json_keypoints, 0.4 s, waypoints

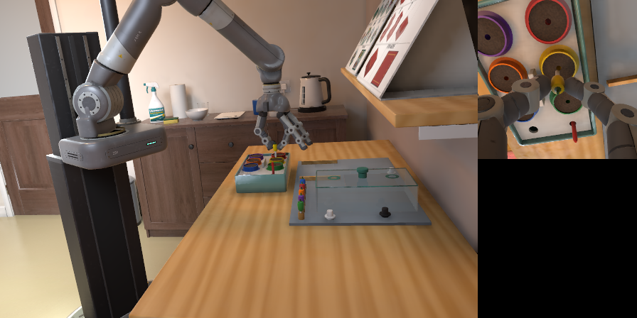R 382 440 120, -1 -1 -100, 96 28 -1, 13, tips 0 -19 176, 30 111 167, 0 17 178, -30 111 168. Base. Camera 1184 -564 422, -67 69 -26, 73 68 -9
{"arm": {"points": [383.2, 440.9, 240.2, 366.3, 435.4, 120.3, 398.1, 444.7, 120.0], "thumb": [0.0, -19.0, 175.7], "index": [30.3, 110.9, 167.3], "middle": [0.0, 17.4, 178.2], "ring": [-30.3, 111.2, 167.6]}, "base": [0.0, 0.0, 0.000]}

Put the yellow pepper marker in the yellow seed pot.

{"arm": {"points": [383.5, 440.9, 238.5, 372.6, 437.6, 118.7, 391.8, 443.3, 118.4], "thumb": [0.0, -16.4, 174.5], "index": [30.3, 110.8, 167.5], "middle": [0.0, 13.4, 176.3], "ring": [-30.3, 111.5, 167.1]}, "base": [0.0, 0.0, 0.001]}
